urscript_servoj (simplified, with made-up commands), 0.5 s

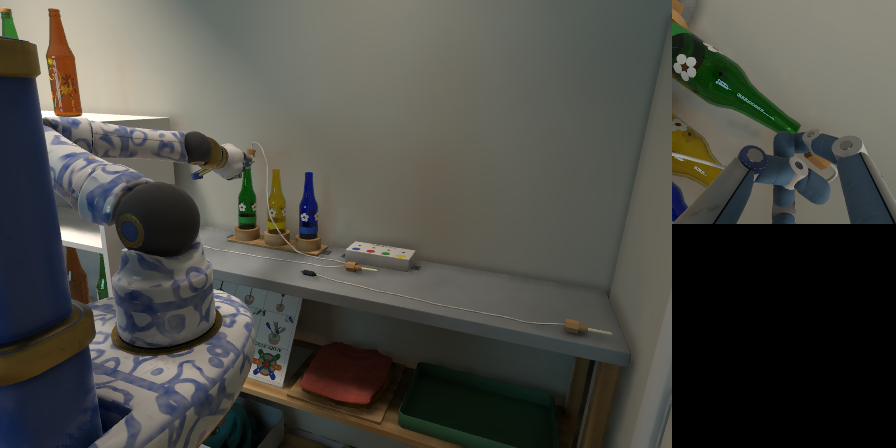R joints -89 74 -89 117 144 33 -76, 640 240 216, 94 11 -32, 32 5 95, 14, tips 0 28 102, 3 9 140, 6 -3 132. Torso joints 463. Base. Camera -407 -462 424, 89 36 -28, 38 -92 2
servoj([-1.5591, 1.2933, -1.5490, 2.0360, 2.5128, 0.5831, -1.3339])
rq_move(230)
set_thumb([0.000, 0.028, 0.102])
set_index([0.003, 0.009, 0.140])
set_middle([0.006, -0.003, 0.132])
set_torso([0.463])
set_base([0.000, 0.000, 0.0000])

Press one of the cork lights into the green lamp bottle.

servoj([-1.5569, 1.2938, -1.5469, 2.0312, 2.5127, 0.5823, -1.3331])
rq_move(159)
set_thumb([0.000, 0.028, 0.101])
set_index([0.042, 0.019, 0.149])
set_middle([-0.025, 0.014, 0.146])
set_base([0.000, 0.000, 0.0002])
